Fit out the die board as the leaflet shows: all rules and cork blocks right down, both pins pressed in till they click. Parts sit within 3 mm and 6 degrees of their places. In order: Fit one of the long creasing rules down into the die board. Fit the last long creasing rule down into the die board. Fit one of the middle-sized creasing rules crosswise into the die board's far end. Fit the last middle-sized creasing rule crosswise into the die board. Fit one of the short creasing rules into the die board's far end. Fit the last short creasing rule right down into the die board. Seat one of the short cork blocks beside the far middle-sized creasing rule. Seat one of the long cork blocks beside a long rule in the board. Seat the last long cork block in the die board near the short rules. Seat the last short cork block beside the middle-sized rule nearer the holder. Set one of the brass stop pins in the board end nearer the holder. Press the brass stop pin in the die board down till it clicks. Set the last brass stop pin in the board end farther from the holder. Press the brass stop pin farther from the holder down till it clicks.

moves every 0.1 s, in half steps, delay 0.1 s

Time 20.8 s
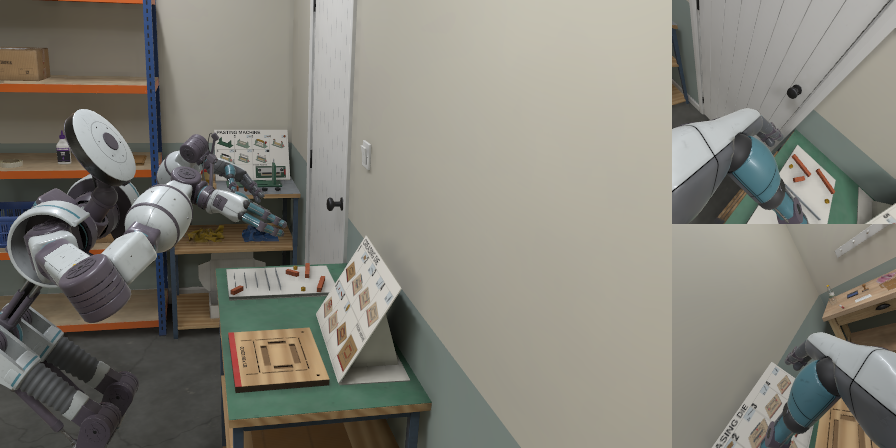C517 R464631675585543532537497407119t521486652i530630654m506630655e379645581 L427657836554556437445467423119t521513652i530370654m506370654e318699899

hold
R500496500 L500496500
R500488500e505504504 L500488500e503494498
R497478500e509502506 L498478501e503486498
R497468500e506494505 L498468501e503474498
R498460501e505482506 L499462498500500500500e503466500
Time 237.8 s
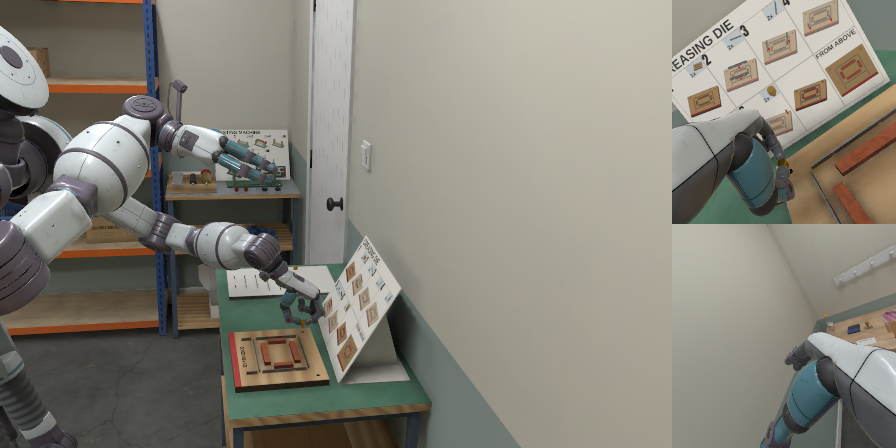C517 R466573581585543532537497407119t521486652i530630654m506630655e375599492 L486719696501600499401501485002t525458633i527427635m509444579e367673762

L501512502
L498514501
L500512500
L500508500
L500508500
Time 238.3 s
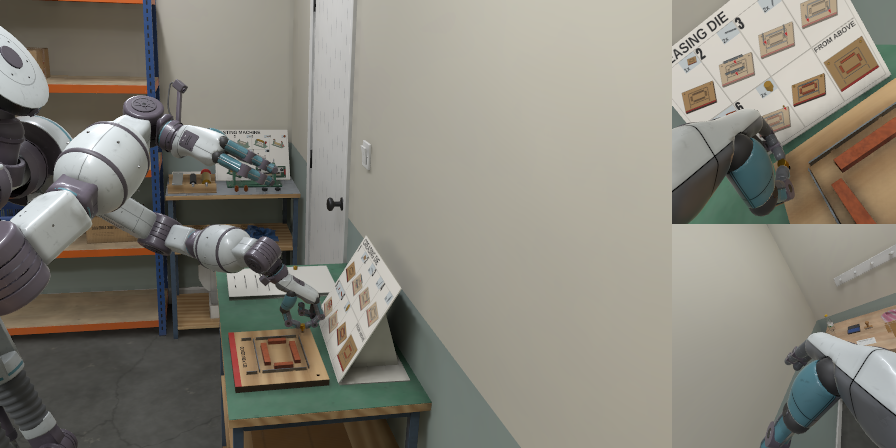C517 R466573581585543532537497407119t521486652i530630654m506630655e375599492 L486722696500600500401500485002t525458633i527427635m509444579e366674762

L500508500
L500508500
L500508500
L500510500
L500512500
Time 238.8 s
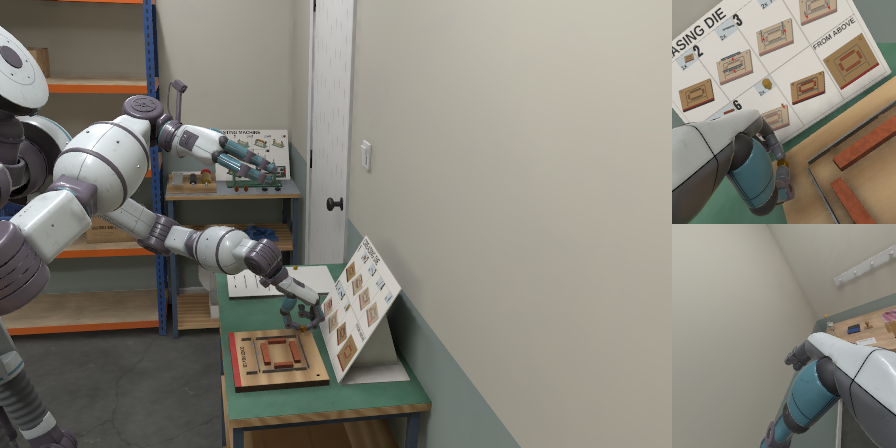C517 R466573581585543532537497407119t521486652i530630654m506630655e375599492 L486723696500600499401500485002t525458632i527428635m509444579e366675761

L500514500
L500516500
L500516500
hold
hold
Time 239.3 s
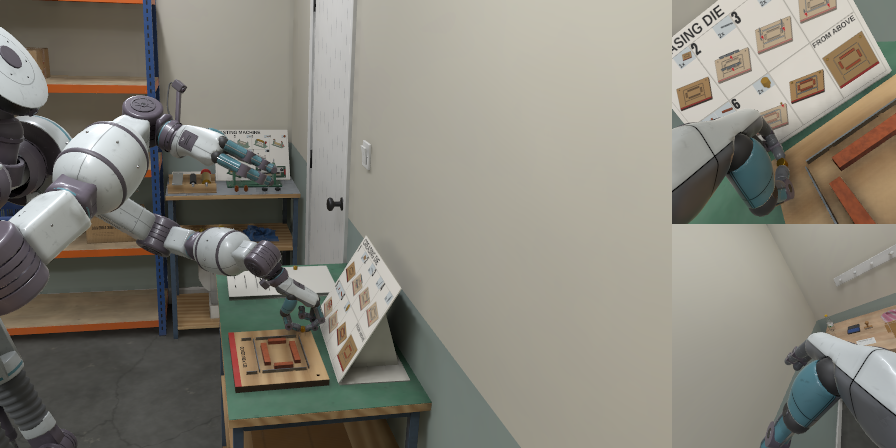C517 R466573581585543532537497407119t521486652i530630654m506630655e375599492 L486724696501600499401501485001t524458632i527428634m509444579e366675761

Lt500496499
Lt500498499i500503499
L500510500t501500500i500501500
L500506500t501500500i500499500
Lt500501500
L500502500i500499500
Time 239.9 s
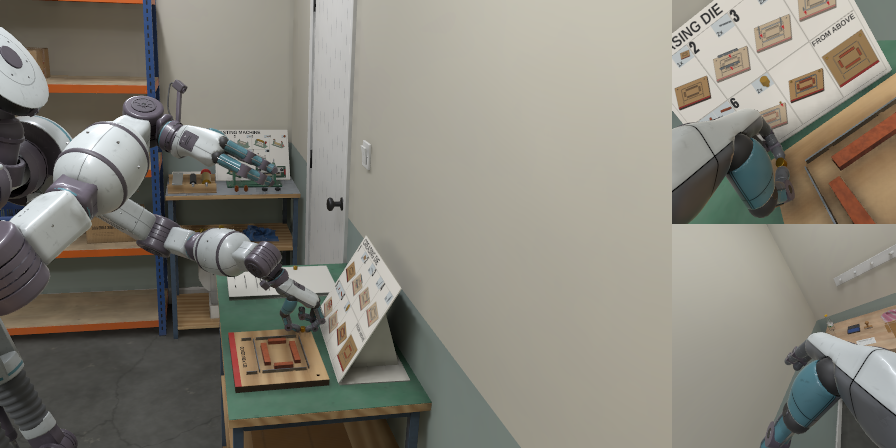C517 R466573581585543532537497407119t521486652i530630654m506630655e375599492 L486725696500600499401500485003t524460632i527427634m509444579e366675761

L500500500t500501500i500498500
L500498500t500505500i499493500m500500501
L500496500t500508501i498490501m500501507
L501490502t500505501i499493501m500502509
L500484500t500501501i499498501m500501509
L500480500m500500507
